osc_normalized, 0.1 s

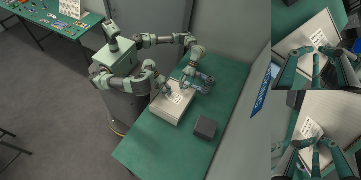R 430 33 114, 67 0 -74, -74 5 -67, 0, tips 0 -10 146, 6 3 146, -5 2 147. L 498 101 149, -3 -65 -76, -9 -76 64, 16, tips 0 16 147, 13 -8 146, -14 -8 146. Base. Camera 688 -555 1038, -41 42 -81, 81 58 -10

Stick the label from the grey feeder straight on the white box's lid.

[0.005, -0.007, 0.000, 0.000, 0.000, 0.014, 1.00, 0.000, 0.000, 0.000, 0.000, 0.000, 0.000, 0.000, 0.000, 0.000, 0.000, -0.098, -0.040, 0.000, 0.000, 0.000, 0.77, 0.000, 0.000, 0.000, 0.000, 0.000, 0.000, 0.000, 0.000, 0.000, 0.000, 0.000, 0.000]
